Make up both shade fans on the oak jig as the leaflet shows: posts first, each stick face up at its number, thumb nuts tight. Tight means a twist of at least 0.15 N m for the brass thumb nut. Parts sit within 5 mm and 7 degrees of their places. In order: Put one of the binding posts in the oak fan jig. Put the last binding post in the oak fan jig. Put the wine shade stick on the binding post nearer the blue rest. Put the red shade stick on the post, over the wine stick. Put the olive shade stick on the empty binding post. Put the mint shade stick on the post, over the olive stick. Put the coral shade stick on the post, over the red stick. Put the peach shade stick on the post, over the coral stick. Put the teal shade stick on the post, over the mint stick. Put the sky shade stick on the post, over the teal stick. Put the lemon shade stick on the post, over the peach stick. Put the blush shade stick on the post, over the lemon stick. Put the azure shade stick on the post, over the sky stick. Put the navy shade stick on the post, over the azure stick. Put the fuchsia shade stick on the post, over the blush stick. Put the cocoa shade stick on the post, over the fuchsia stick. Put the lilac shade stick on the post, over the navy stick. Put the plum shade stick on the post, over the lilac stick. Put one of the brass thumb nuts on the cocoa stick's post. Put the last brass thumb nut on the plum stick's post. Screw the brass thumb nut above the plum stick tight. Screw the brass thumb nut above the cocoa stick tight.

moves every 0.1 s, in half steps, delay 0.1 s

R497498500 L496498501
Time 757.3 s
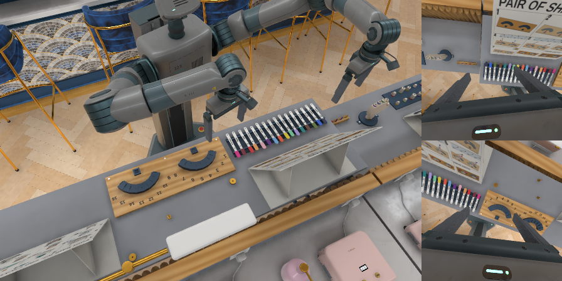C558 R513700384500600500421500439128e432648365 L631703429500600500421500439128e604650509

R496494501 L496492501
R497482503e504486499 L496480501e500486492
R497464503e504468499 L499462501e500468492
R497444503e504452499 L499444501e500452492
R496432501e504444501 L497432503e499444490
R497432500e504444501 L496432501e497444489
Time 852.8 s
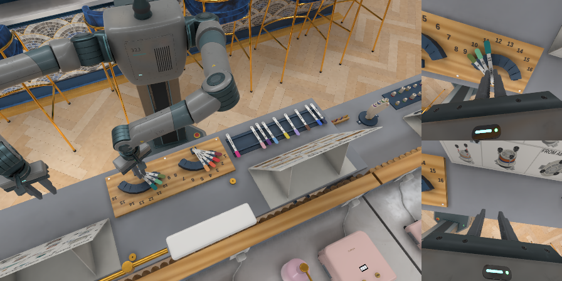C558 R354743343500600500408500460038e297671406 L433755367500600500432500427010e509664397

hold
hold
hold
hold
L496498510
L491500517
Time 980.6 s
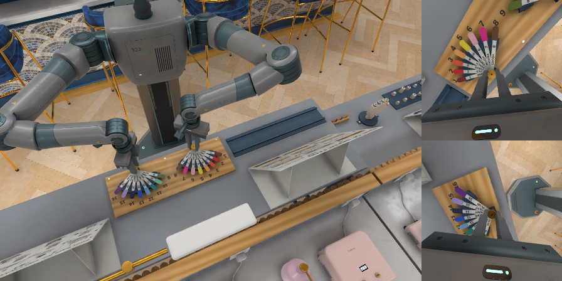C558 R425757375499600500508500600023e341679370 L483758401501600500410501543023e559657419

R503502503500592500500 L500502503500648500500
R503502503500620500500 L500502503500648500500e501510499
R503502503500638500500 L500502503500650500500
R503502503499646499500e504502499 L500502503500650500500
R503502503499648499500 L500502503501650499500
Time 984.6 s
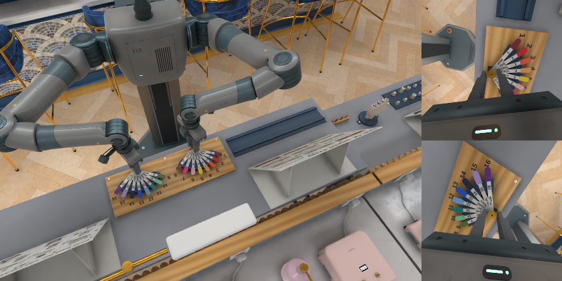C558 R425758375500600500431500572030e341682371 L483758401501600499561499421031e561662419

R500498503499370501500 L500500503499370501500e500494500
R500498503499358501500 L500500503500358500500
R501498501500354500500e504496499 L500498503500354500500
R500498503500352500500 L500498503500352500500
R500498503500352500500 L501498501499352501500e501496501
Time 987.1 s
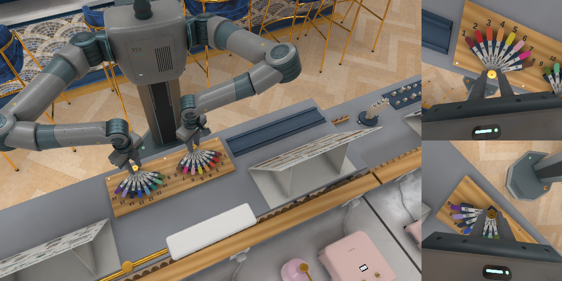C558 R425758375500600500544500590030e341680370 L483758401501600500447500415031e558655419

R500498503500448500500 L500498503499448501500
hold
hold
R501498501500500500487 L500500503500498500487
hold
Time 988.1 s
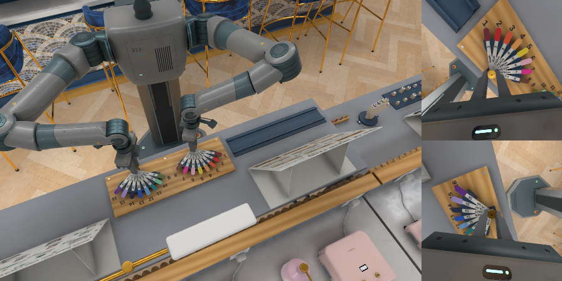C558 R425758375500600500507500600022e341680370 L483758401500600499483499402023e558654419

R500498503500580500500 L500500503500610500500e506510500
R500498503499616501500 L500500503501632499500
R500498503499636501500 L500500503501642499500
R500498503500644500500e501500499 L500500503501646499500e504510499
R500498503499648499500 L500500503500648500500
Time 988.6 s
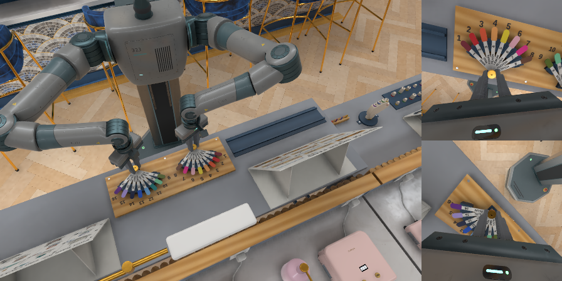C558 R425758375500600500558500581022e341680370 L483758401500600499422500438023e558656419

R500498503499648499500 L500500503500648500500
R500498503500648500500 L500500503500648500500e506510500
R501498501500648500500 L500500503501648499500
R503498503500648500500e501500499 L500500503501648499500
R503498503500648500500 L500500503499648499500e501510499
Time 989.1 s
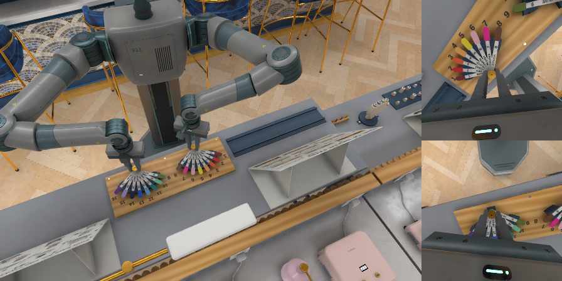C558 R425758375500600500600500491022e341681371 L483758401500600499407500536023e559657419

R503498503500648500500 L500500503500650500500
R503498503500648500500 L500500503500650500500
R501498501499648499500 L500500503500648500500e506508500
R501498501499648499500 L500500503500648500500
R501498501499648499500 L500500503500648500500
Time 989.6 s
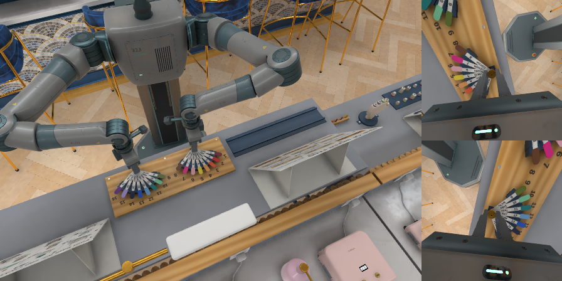C558 R425758375499600500543501410022e341681370 L483758401500600500485501599023e560659419

R501498501499648499500e500500500 L500500503500648500500
R501498501500648500500 L500500503500648500500
R501498501500648500500 L500500503500648500500e503506500
R501498501500648500500 L500500503500648500500
R501498501499650499500 L500500503501648499500
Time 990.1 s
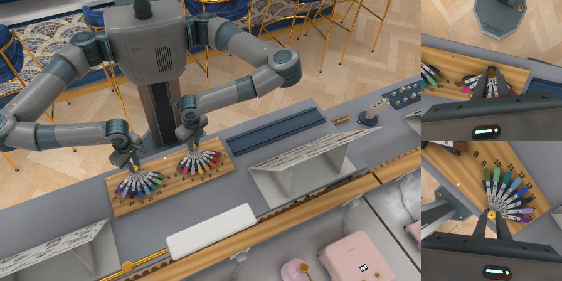C558 R425758375500600500444500417022e341681370 L483758401500600499578500563023e560660419

R501498501499650499500e503502500 L500500503501648499500
R501498501499648499500 L500500503501648499500
R501498501500648500500 L500500503500648500500e504504501
R501498501500648500500 L500500503500638500500
R501498501500648500500 L500500503500622500500
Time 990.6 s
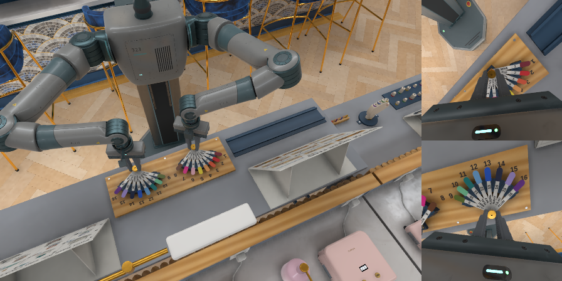C558 R425758375500600500400500507022e341681370 L483758401501600499594499465023e561662419

R501498501497628500500e501500499 L500500503500590500500
R501498501497590500500 L500500503500554500500
R501498501499550499500
R501498501500522500500
hold
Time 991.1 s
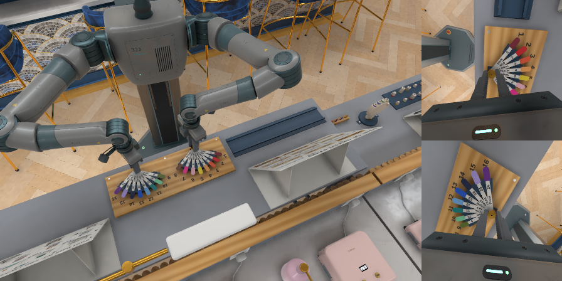C558 R425758375500600500435500576022e341682370 L483758401500600499558499418023e561662419

hold
hold
R500498503499500499510 L500500503501500501510
R499498501499500499508 L500500503501500501508
hold
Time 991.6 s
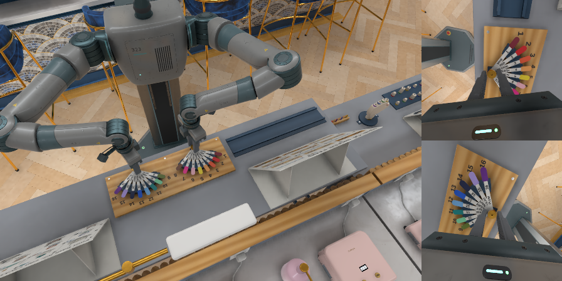C558 R425758375500600500438500578032e341682370 L483758401500600499557499418033e561662419

R500498503
R500498503500496500500 L500498503500494500500
R500498503500474500500 L501498501500472500500
R500500503500444500500 L501498501500442500500
R500500503500406500500 L501498501500406500500e497496500
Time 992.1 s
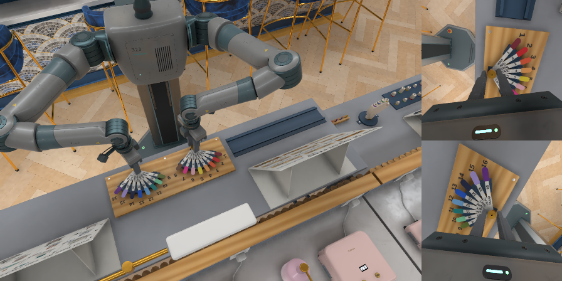C558 R425758375500600500432500574030e341682371 L483758401500600500563500423031e561662419

R501498501500378500500 L500498503500380500500
R501498501499362501500e509496497 L500498503500362500500
R501498501499356501500 L500498503500356500500
R500498503499354501500 L500498503499352499500
R500500503500352500500 L500500503499352499500e497496500
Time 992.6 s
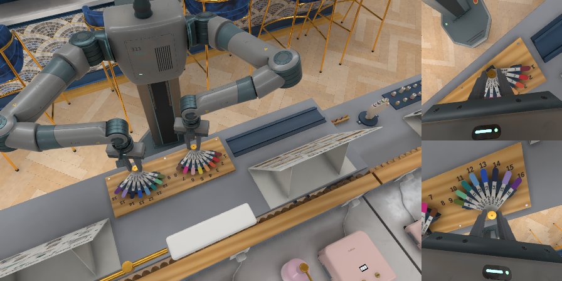C558 R425758375500600500400500496030e341681370 L483758401500600500600500498031e561661419

R500498503500352500500e503498500 L500498503497352500500
R500498503500352500500 L500498503499352501500
R500496503499352501500 L500496503499352501500
R500498503499352501500 L500498503500352500500e499496499
R500498503499352501500 L500500503500352500500
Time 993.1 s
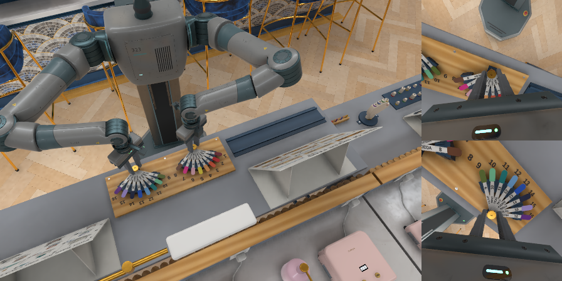C558 R425758375500600500453500412030e341681371 L483758401500600499552501586031e560660419

R500498503500352500500e504496499 L501500501500352500500e497490500
R500498503500352500500 L500500503499352501500
R500498503500352500500 L500498503499352501500
R500498503499352501500 L500498503499352501500e497494500
R501498501499352501500 L501498501500352500500
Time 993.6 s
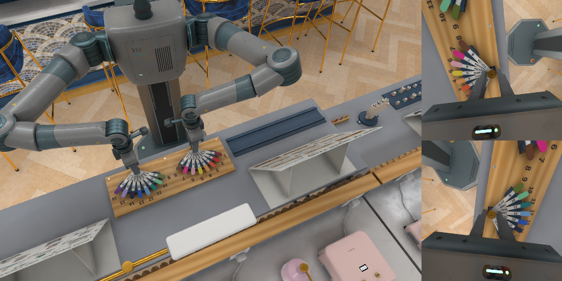C558 R425758375500600500553500415030e341681371 L483758401500600499452501588031e560659419

R501500501500352500500e504496499 L501498501500352500500
R501500501500352500500 L500498503500352500500
R500498503500352500500 L500498503499352501500e501494501
R500498503500352500500 L500498503499352501500
R500498503500352500500 L500498503499352501500e499492501
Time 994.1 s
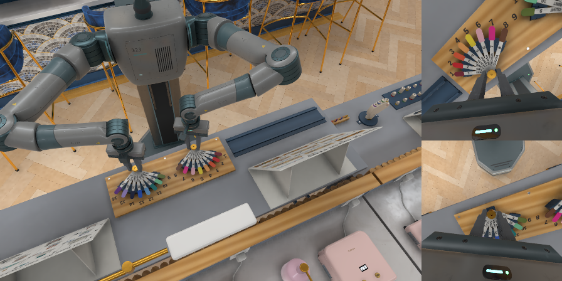C558 R425758375500600500600500502030e341680370 L483758401501600499400501503031e559657419

R501498501500352500500 L500500503499352501500
R501498501500352500500e504498499 L500500503499352501500
R501498501500354500500 L501498501499356501500
R500498503500370500500 L501498501499372501500e497492500
R500498503500394500500 L501498501499394501500
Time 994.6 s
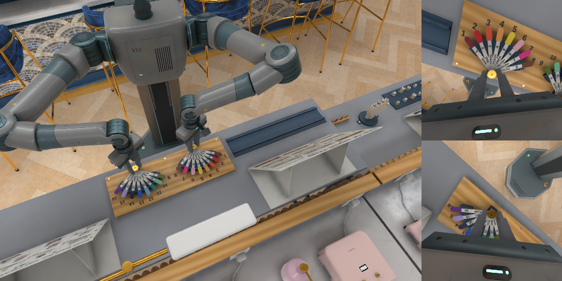C558 R425758375500600500557500582030e342680370 L483758401501600499438500421031e558656419

R500498503500432500500 L500498503500430500500
R500498503500464500500
hold
R500498503500496500487 L500498503499496501487
hold
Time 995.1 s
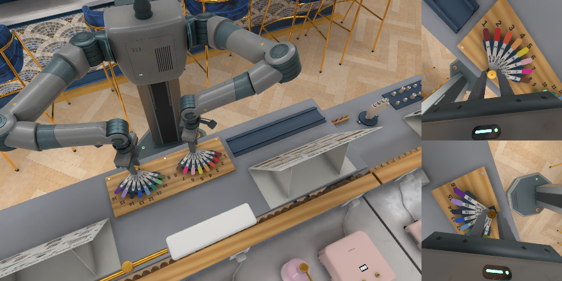C558 R425758375500600500512500599030e342680370 L483758401501600500482500402028e558654419

hold
hold
R501498501500506500495 L500500503500506500500
R501498501500528500500 L500500503501528499500
R501498501500556500500 L500500503501558499500
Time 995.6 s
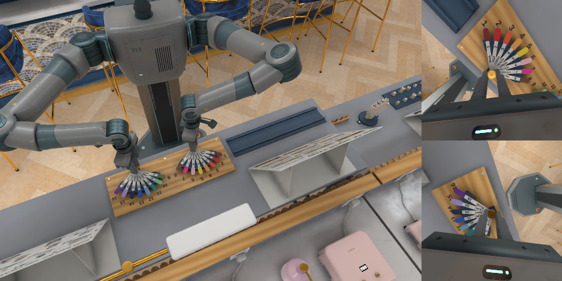C558 R425758375500600500513500599023e341680370 L483758401500600499481499402023e558655419

R500498503499592499500e500498500 L500500503501594499500e501508499
R500498503499620499500 L500500503500620500500
R500498503499638499500 L500500503500638500500
R501498501500646500500 L500498503500644500500e507508502
R501498501500648500500 L500498503501648499500
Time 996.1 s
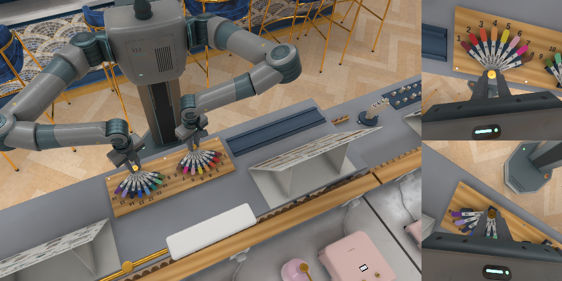C558 R425758375500600500568500573023e341680371 L483758401500600499428500431023e558656419

R501498501500648500500e501500499 L500500503501648499500
R500498503500648500500 L500500503501648499500
R500498503500648500500 L500500503501648499500
R501498501500648500500e503500500 L500500503501648499500e504510499
R501498501500648500500 L500500503501648499500
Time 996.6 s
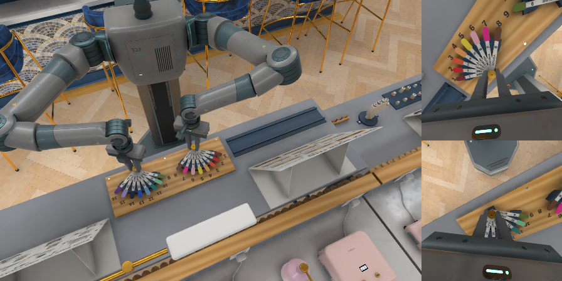C558 R425758375500600500595500468023e341681370 L483758400500600499407501537023e559658419

R503498503499648501500 L501500504501648499500
R503498503499648501500 L501500504500648500500e504508501
R503498503500648500500 L501500504500648500500
R501498501499648499500e503502500 L501500504500648500500
R501498501499648499500 L501500504501648499500
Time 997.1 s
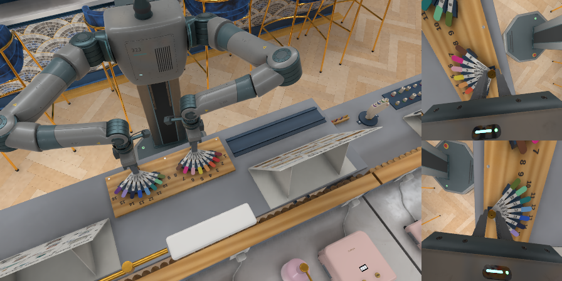C558 R425758375499600500531500405023e342681370 L483758401500600499475501597023e560659419

R501498501499648499500 L500500503501648499500
R501498501499648499500e500502500 L500500503501648499500e501508499
R501498501500648500500 L500500503501648499500
R501498501500648500500 L500500503500648500500
R501498501500648500500 L501500501500648500500e504506501
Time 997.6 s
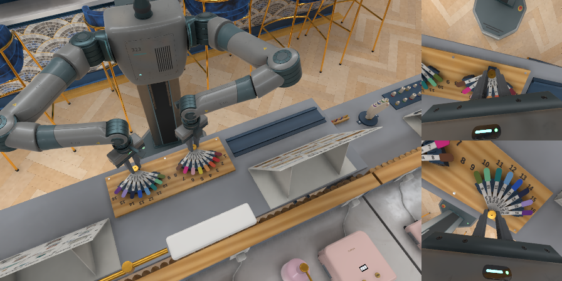C558 R425758375500600500426500433023e341681370 L483758401500600500578500563023e560660419

R501498501499648499500e503500500 L501500501500650500500
R501498501499650499500 L501498501500648500500
R501498501499650499500 L501500501499648499500
R501498501500646500500 L501500501499646499500
R501498501500628500500e500500500 L500500503500630500500
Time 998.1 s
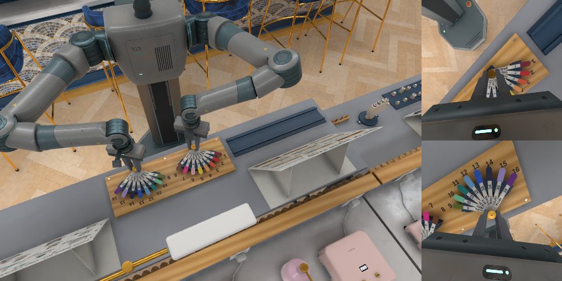C558 R425758375500600500405500530023e341682370 L483758401500600499593500464023e561661419

R501498501500606500500 L500500503500606500500
R501498501497568500500 L500500503500570500500e501502501
R501498501497536500500
hold
hold
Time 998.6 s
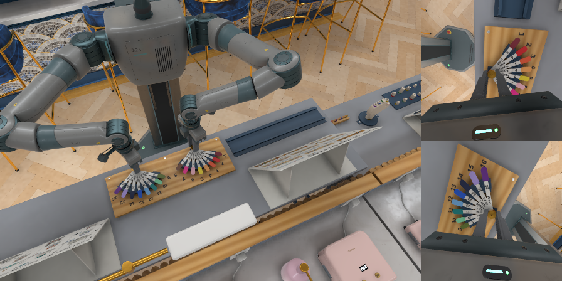C558 R425758375500600500437500578023e341682370 L483758401500600499558499418023e561662419

hold
R501498501500500500500
hold
hold
R501498501500500500510 L500498503500500500510
R501498501499500499508 L500498503500500500508
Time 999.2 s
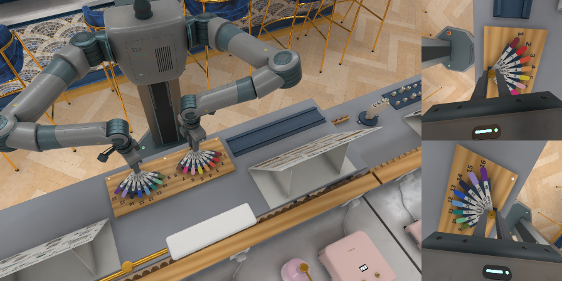C558 R425758375499600500438499578023e341681370 L483758401500600499557499418023e561662419

hold
hold
R499498504500486500500 L501498501500486500500
R500498503500460500500 L501498501500460500500
R500498503500424500500 L501500501500424500500
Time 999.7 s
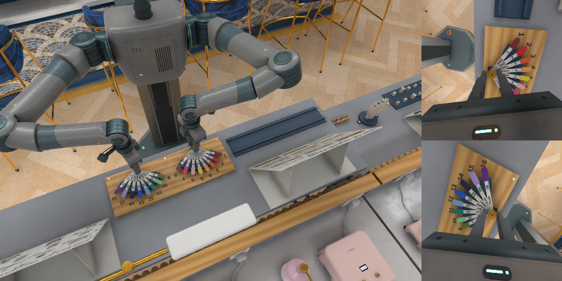C558 R425758375500600500435500576031e341682370 L483758401500600500560499420031e561662419

R500498503500392500500 L500500503499392501500
R499498501500370500500 L500500503499370501500e497496500
R500498503500358500500 L500498503499358501500
R500498503499354501500e501494499 L500498503500354500500
R500498503499352501500 L500498503500352500500
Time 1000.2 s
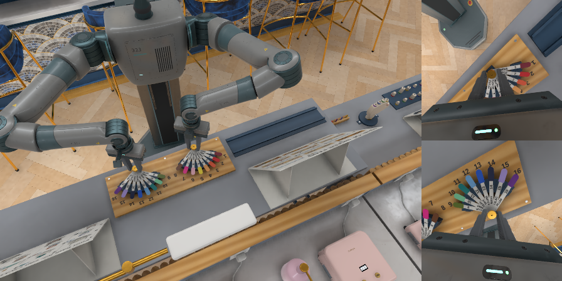C558 R425758375500600500400500506031e341682371 L483758401500600499599500487031e561661419

R501498501499352501500 L500498503500352500500
R501498501500352500500 L501498501499352501500e497494500
R500500503500352500500 L501498501499352501500
R500498503500352500500e500496500 L500498503500352500500
R500498503499352501500 L500498503500352500500
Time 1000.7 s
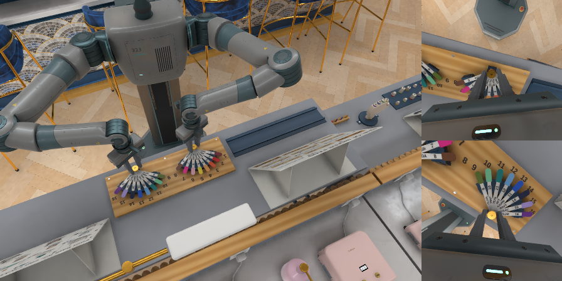C558 R425758375500600500444500417031e341682371 L484758401500600499561501579031e560660419

R500498503499352501500 L500500503500352500500e494494497
R500498503499352501500 L500498503499352501500
R501498501500352500500 L500498503499352501500
R500500503500352500500 L500500503499352501500e496496499
R501498501500352500500 L500500503500352500500
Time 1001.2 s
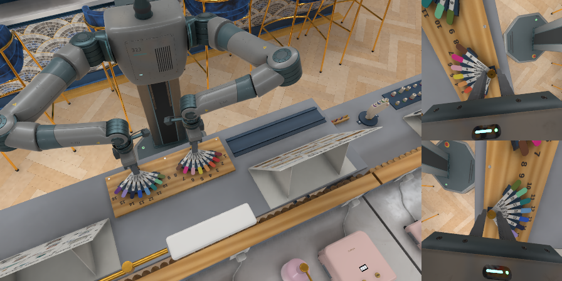C558 R425758375500600500544500410031e341681370 L483758401500600499462501593031e560659419

R500498503500352500500e500496500 L500498503500352500500
R500498503500352500500 L500498503500352500500e496492499
R500498503500352500500 L501498501499352501500
R501496501500352500500 L501498501499352501500
R501498501500352500500 L500500503499352501500e500496500
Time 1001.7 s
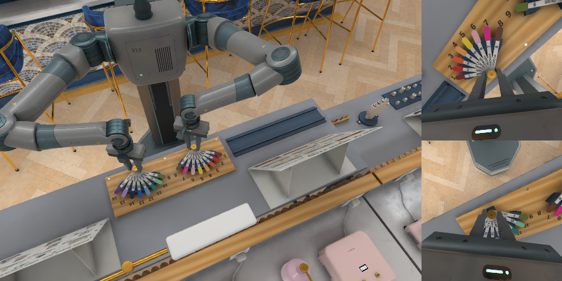C558 R425758375500600500598500482031e341680370 L483758401501600499403501524031e559657419

R501498501500352500500 L500500503500352503500
R500498503499352499500 L500498503500352503500e496492501
R500498503499352499500 L500498503499352501500
R500498503500362500500e497496500 L500498503500362500500
R500498503500380500500 L500498503500380500500
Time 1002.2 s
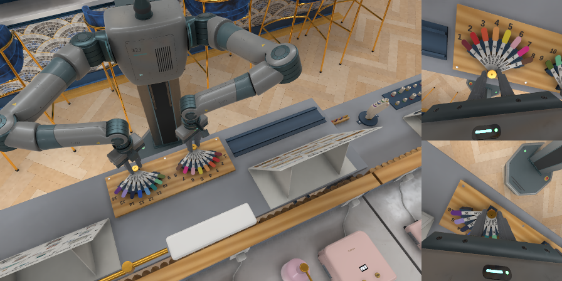C558 R425758375500600500557500582031e341680370 L483758401500600499438500422031e558656419

R501498501500412500500 L500498500499412501500
R501498501500448500500 L501498501499448501500
hold
L500498503500492500500
R500498503500498500487 L500498503500498500487
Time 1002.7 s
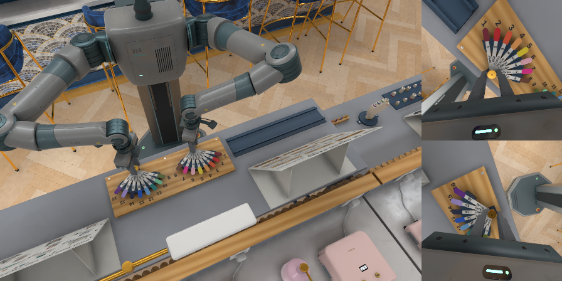C558 R425758375500600500512500599031e341680370 L483758401500600499482499402031e558655419

hold
hold
hold
R500498503500516500495 L500498503500516500495
R500498503500542500500 L500498503500540500500e500502497
R500498503500576500500 L500498503500576500500
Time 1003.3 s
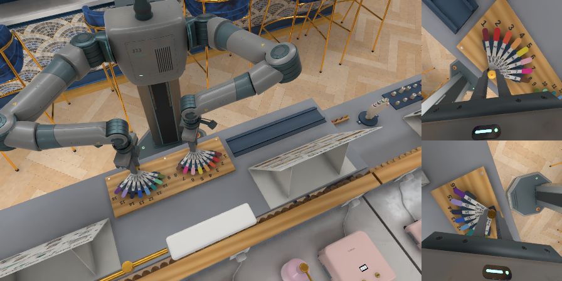C558 R425758375500600500515500599023e341680370 L483758401500600499479499402023e558655419

R500498503500608500500 L500500503500608500500e500504497
R500498503500630500500 L500500503501630499500
R500498503500642500500 L500500503501642499500
R500498503500646500500e504500499 L500498503501646499500e504510499
R500498503500648500500 L500498503500648500500
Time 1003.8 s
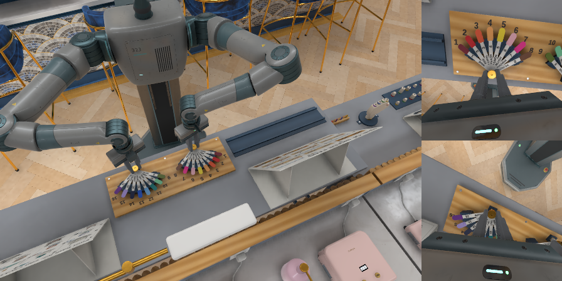C558 R425758375500600500582500558023e341681371 L483758401501600500415500447023e558656419

R500498503500648500500 L500498503500648500500
R501498504500648500500 L500498503500648500500e503510500
R501498504500648500500 L500498503500648500500
R503498503500648500500e501500499 L500500503501648499500
R503498503500648500500 L500500503500648500500e501508499
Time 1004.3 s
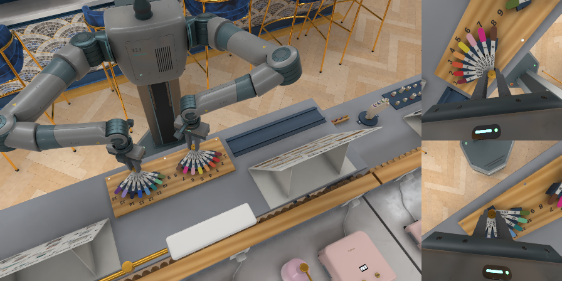C558 R425758375500600500591500459023e341681371 L483758401500600499411500546023e559658419

R503498503500648500500 L501498504500648500500
R503498503500648500500 L501498504500648500500
R503498503500648500500 L501498504500648500500e503508500
R503498503499648499500 L500498503500648497500
R501500501499648499500 L500500503500648497500
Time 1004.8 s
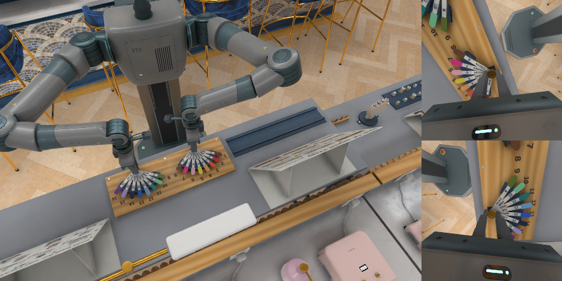C558 R425758375499600500511500401023e341681370 L483758401500600499495501600023e560659419

R501500501499648499500e500504500 L500500503500648500500e501508499
R501498501499648499500 L501500504500648500500
R503498500500648500500 L503500503500648500500
R503498500500648500500e504502499 L501498504500650500500
R503498500499648499500 L501498501501650499500
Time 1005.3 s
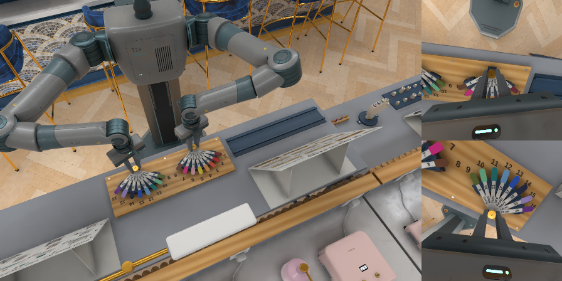C558 R425758375499600500420500441023e341681370 L483758401500600499584501554023e560660419

R501498501499648499500 L501498501501648499500e499504499
R501498501499648499500 L500498503501648499500
R501498501499650499500e503502500 L500500503500648500500
R500498500499638499500 L500500503500638500500
R500498500499620501500 L500498503500620500500
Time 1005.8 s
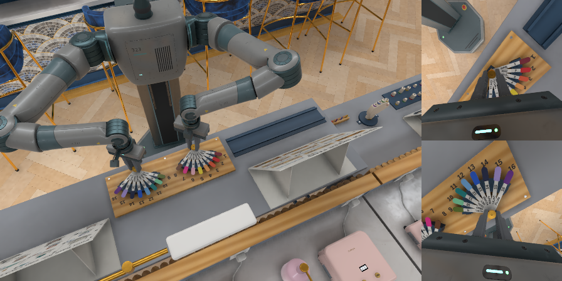C558 R425758375500600500408500540023e341682370 L483758401500600500589500455023e561662419

R500498500500588500500 L500498503500588500500
R500498500500552500500 L500498503500552500500
hold
hold
hold
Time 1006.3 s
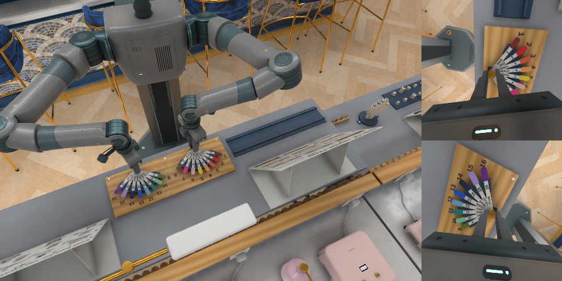C558 R425758375500600501437499578023e341682370 L483758401500600499558499418023e561663419

hold
R501498501497500500510 L500498503500500500510
R501498501497500500508 L500498503500500500508
R500500503
hold
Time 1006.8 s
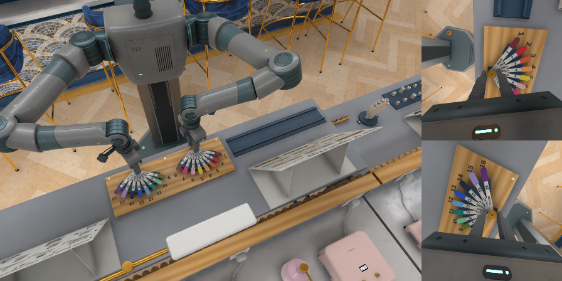C558 R425758375500600500438500578032e341682370 L483758401500600499557499418031e561663419

R500498503500494500500 L501500501500496500500
R500498503500472500500 L501500501500472500500e499496501
R500498503500442500500e503494500 L501500501500442500500
R500498503500406500500 L500498503500406500500
R500498503500380500500 L500498503500380500500
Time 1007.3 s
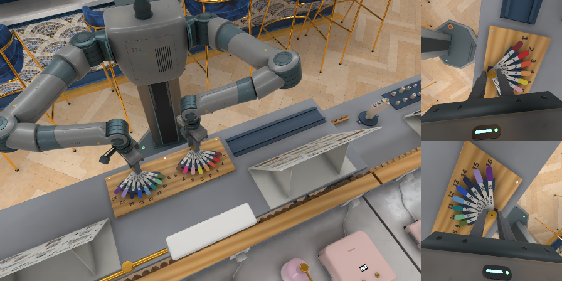C558 R425759375500600500424500565031e341683370 L483759401500600500572500430031e561662419

R500496503499362501500 L500496503499362501500e500492500
R500498503499356501500 L500498503499356501500
R500498503499352501500 L500498503499352501500
R500500503501352501500 L500500503500352500500
R501498501501352501500e504498499 L500500503500352500500e494496497
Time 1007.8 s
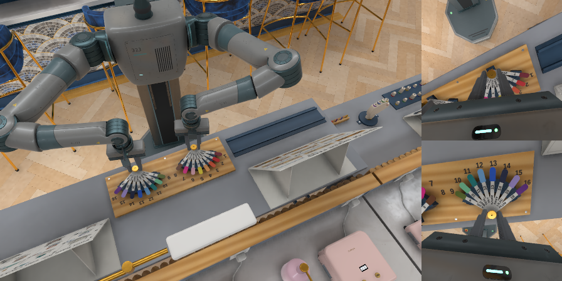C558 R425758375500600500403500475031e341682370 L483758401500600499598500519031e561661419

R501498501500352500500 L501498501500352500500
R501498501500352500500 L500498503500352500500
R500498503500352500500e501496499 L500498503499352501500e497496500
R500498503499352501500 L500498503499352501500
R500498503500352500500 L500498503500352500500
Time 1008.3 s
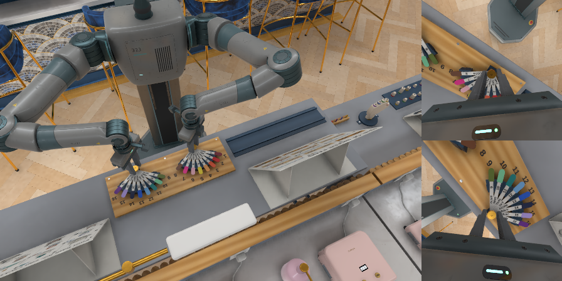C558 R425758375500600501473501404031e341682370 L483758401500600499533501594031e560660419

R500498503500352500500 L500498503500352500500e496494499
R500498503500352500500 L500500503500352500500
R499498501500352500500e500494500 L500500503499352501500
R499498501499352499500 L500498503499352501500e497494500
R501498501500352500500 L501498501499352501500
